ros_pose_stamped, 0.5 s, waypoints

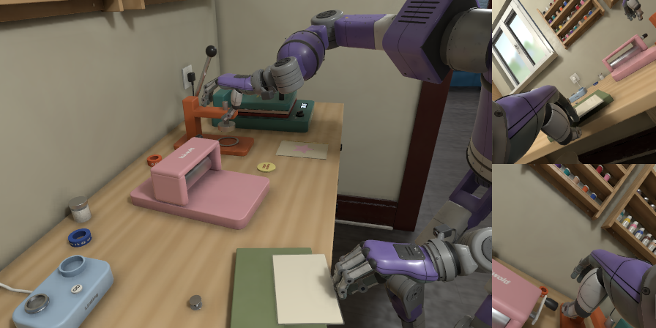R 484 -513 950, 35 -45 -82, 51 -65 57, 49, tips 15 15 124, 21 79 126, 4 79 125, -12 80 122. L 496 20 782, 53 -32 -79, -67 41 -61, 11, tips 15 -36 123, 21 -60 125, 4 -62 125, -12 -62 122. Camera 839 311 1248, -42 -78 -47, -87 49 -4
right_pose: {position: {x: 0.4839, y: -0.5132, z: 0.9504}, orientation: {x: 0.902, y: 0.311, z: 0.098, w: 0.284}}
right_gripper: {position: 0.0494}
right_thumb: {thumb_x: 0.0150, thumb_y: 0.0146, thumb_z: 0.1243}
right_index: {index_x: 0.0213, index_y: 0.0789, index_z: 0.1256}
right_middle: {middle_x: 0.0038, middle_y: 0.0791, middle_z: 0.1253}
right_ring: {ring_x: -0.0123, ring_y: 0.0795, ring_z: 0.1217}
left_pose: {position: {x: 0.4958, y: 0.0202, z: 0.7825}, orientation: {x: -0.463, y: 0.825, z: -0.283, w: 0.160}}
left_gripper: {position: 0.0106}
left_thumb: {thumb_x: 0.0152, thumb_y: -0.0356, thumb_z: 0.1234}
left_index: {index_x: 0.0211, index_y: -0.0605, index_z: 0.1248}
left_middle: {middle_x: 0.0039, middle_y: -0.0620, middle_z: 0.1250}
left_ring: {ring_x: -0.0123, ring_y: -0.0622, ring_z: 0.1217}

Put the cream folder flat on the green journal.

right_pose: {position: {x: 0.4839, y: -0.5130, z: 0.9506}, orientation: {x: 0.902, y: 0.311, z: 0.098, w: 0.284}}
right_gripper: {position: 0.0492}
right_thumb: {thumb_x: 0.0152, thumb_y: 0.0147, thumb_z: 0.1243}
right_index: {index_x: 0.0213, index_y: 0.0791, index_z: 0.1256}
right_middle: {middle_x: 0.0039, middle_y: 0.0791, middle_z: 0.1252}
right_ring: {ring_x: -0.0123, ring_y: 0.0797, ring_z: 0.1217}
left_pose: {position: {x: 0.5252, y: 0.0029, z: 0.7868}, orientation: {x: -0.462, y: 0.825, z: -0.283, w: 0.160}}
left_gripper: {position: 0.0149}
left_thumb: {thumb_x: 0.0154, thumb_y: -0.0322, thumb_z: 0.1247}
left_index: {index_x: 0.0211, index_y: -0.0613, index_z: 0.1245}
left_middle: {middle_x: 0.0037, middle_y: -0.0631, middle_z: 0.1246}
left_ring: {ring_x: -0.0123, ring_y: -0.0626, ring_z: 0.1217}
